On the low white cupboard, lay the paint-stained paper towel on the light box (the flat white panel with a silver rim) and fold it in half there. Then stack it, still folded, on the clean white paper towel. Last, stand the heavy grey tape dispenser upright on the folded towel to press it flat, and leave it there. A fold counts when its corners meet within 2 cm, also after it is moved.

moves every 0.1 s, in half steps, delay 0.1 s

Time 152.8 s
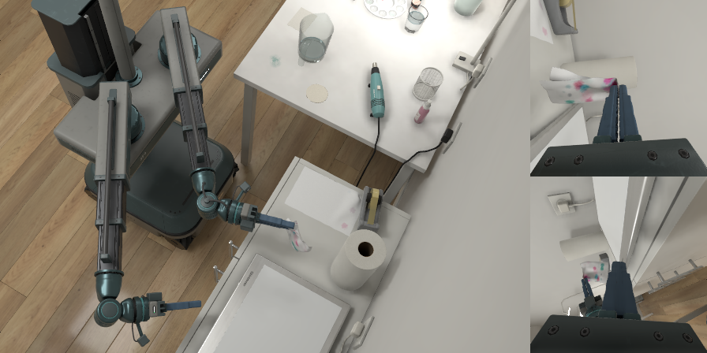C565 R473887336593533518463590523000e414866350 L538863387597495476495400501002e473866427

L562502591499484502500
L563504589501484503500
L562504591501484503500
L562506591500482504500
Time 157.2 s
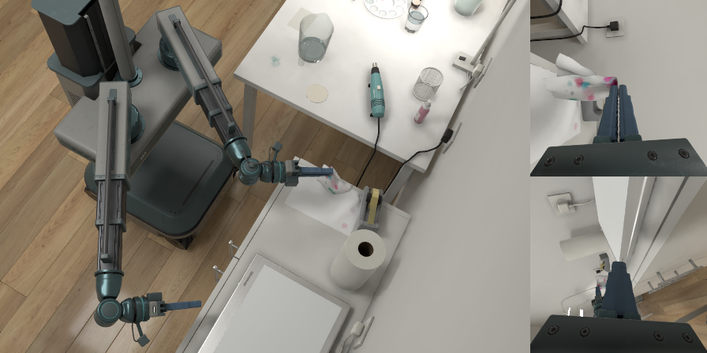C565 R473887336593533518463590523000e414866350 L571870432600506505506400500002e498866453

L536492506501504498500
L511506509500504504500
L486514517498504508500
L468518528499502511500
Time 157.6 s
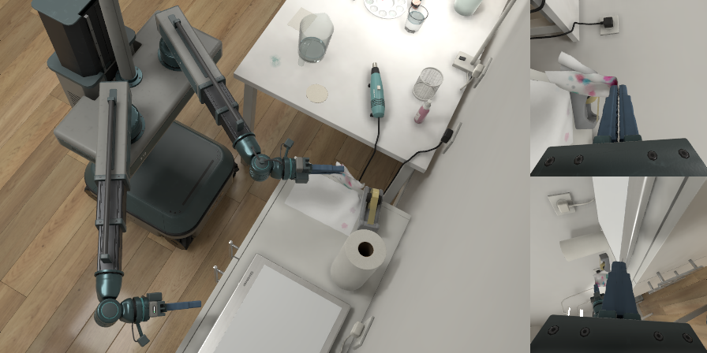C565 R473887336593533518463590523000e414866350 L575871434600508502508400500002e500866455

L458520531499500511500
L458522527500498512500
L461520513499498511500
L466516495500496509500
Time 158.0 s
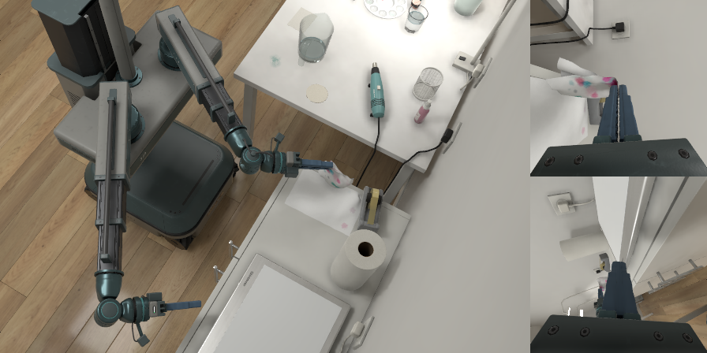C565 R473887336593533518463590523000e414866350 L567875438599514502514401500002e495866460

L468512475499492506500
L469510460499490506500
L470514454498488508500
L474518456499488511500
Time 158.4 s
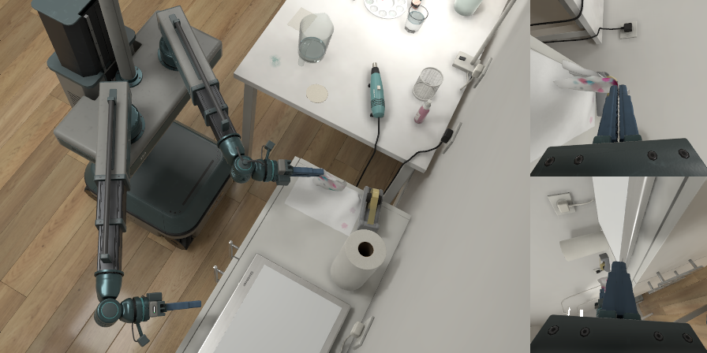C565 R473887336593533518463590523000e414866350 L560878431598520508520402502002e489866450

L481514472
L493504492
hold
L501498503500500500500
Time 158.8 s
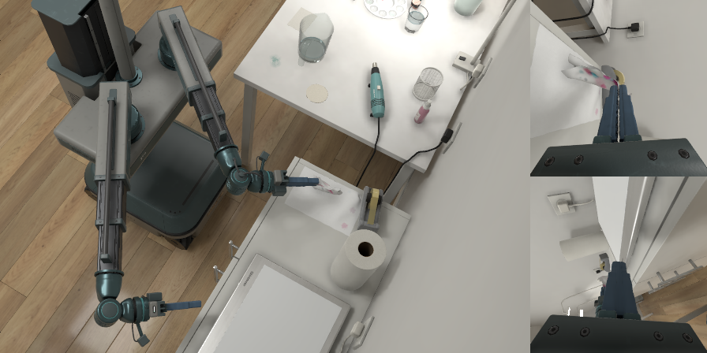C565 R473887336593533518463590523000e414866350 L557880427597523511523403503002e488866444

hold
hold
L509488509500510496500
L515480518499522493500
